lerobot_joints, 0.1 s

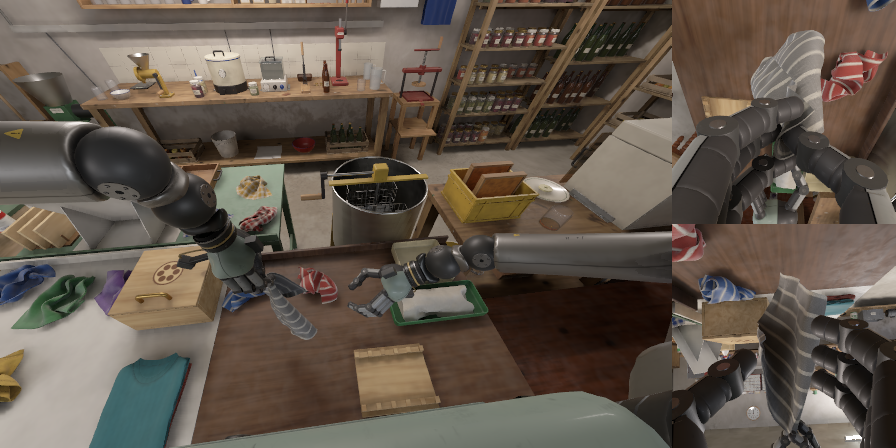R joints 87 66 -122 122 -16 18 -39, 395 -92 220, 0 84 -55, -100 0 0, 40, tips 0 -30 145, 23 28 147, 0 28 146, -23 28 147. L joints 122 45 -110 134 -64 18 2, 392 125 350, 0 -20 -98, 100 0 0, 0, tips 0 8 145, 23 4 144, 0 -9 150, -23 4 144. Torso joints 854. Base. Camera 134 -10 781, 68 -7 -73, -11 -99 0
{"right_j1.pos": 86.9, "right_j2.pos": 65.7, "right_j3.pos": -122.0, "right_j4.pos": 122.4, "right_j5.pos": -16.4, "right_j6.pos": 18.2, "right_j7.pos": -38.6, "right_grip.pos": 32, "right_thumb_x.pos": 0.0, "right_thumb_y.pos": -29.6, "right_thumb_z.pos": 144.8, "right_index_x.pos": 23.0, "right_index_y.pos": 28.0, "right_index_z.pos": 146.6, "right_middle_x.pos": 0.0, "right_middle_y.pos": 28.1, "right_middle_z.pos": 146.5, "right_ring_x.pos": -23.0, "right_ring_y.pos": 27.8, "right_ring_z.pos": 146.8, "left_j1.pos": 122.4, "left_j2.pos": 44.7, "left_j3.pos": -110.2, "left_j4.pos": 134.3, "left_j5.pos": -64.2, "left_j6.pos": 18.4, "left_j7.pos": 1.5, "left_grip.pos": 0, "left_thumb_x.pos": 0.0, "left_thumb_y.pos": 7.9, "left_thumb_z.pos": 145.1, "left_index_x.pos": 23.0, "left_index_y.pos": 4.0, "left_index_z.pos": 144.2, "left_middle_x.pos": 0.0, "left_middle_y.pos": -9.0, "left_middle_z.pos": 149.6, "left_ring_x.pos": -23.0, "left_ring_y.pos": 4.2, "left_ring_z.pos": 144.2, "t1.pos": 854.0, "forward.pos": 0.0, "left.pos": 0.0, "turn_left.pos": 0.0}

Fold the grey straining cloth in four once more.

{"right_j1.pos": 80.9, "right_j2.pos": 65.8, "right_j3.pos": -122.5, "right_j4.pos": 117.4, "right_j5.pos": -9.0, "right_j6.pos": 24.9, "right_j7.pos": -42.7, "right_grip.pos": 32, "right_thumb_x.pos": 0.0, "right_thumb_y.pos": -29.7, "right_thumb_z.pos": 144.7, "right_index_x.pos": 23.0, "right_index_y.pos": 28.1, "right_index_z.pos": 146.6, "right_middle_x.pos": 0.0, "right_middle_y.pos": 28.2, "right_middle_z.pos": 146.4, "right_ring_x.pos": -23.0, "right_ring_y.pos": 27.9, "right_ring_z.pos": 146.7, "left_j1.pos": 122.4, "left_j2.pos": 44.6, "left_j3.pos": -110.2, "left_j4.pos": 134.3, "left_j5.pos": -64.2, "left_j6.pos": 18.4, "left_j7.pos": 1.5, "left_grip.pos": 0, "left_thumb_x.pos": 0.0, "left_thumb_y.pos": -3.6, "left_thumb_z.pos": 139.3, "left_index_x.pos": 23.0, "left_index_y.pos": 3.7, "left_index_z.pos": 143.7, "left_middle_x.pos": 0.0, "left_middle_y.pos": 5.2, "left_middle_z.pos": 143.8, "left_ring_x.pos": -23.0, "left_ring_y.pos": 4.6, "left_ring_z.pos": 144.0, "t1.pos": 854.0, "forward.pos": 0.2, "left.pos": -0.1, "turn_left.pos": 0.0}
